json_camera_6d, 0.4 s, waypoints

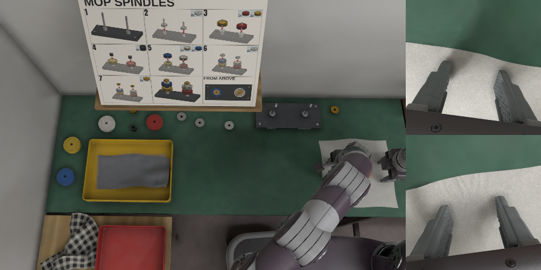R 635 127 1289, 0 33 95, 0 95 -33, 55. L 454 131 1299, 0 32 95, 1 -95 32, 56. Base. Camera 1287, -1 -32 -95
{"right": {"position": [0.635, 0.127, 1.289], "rotation": [1.000, 0.002, -0.006, -0.004, 0.945, -0.327], "gripper": 0.055}, "left": {"position": [0.454, 0.131, 1.299], "rotation": [-1.000, -0.006, 0.003, 0.007, -0.946, 0.324], "gripper": 0.056}, "base": [0.000, 0.000, 0.000]}

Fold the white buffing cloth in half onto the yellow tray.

{"right": {"position": [0.635, 0.130, 1.292], "rotation": [1.000, 0.005, 0.003, -0.004, 0.945, -0.328], "gripper": 0.055}, "left": {"position": [0.452, 0.133, 1.302], "rotation": [-1.000, -0.006, -0.004, 0.004, -0.944, 0.329], "gripper": 0.056}, "base": [0.000, 0.000, 0.000]}
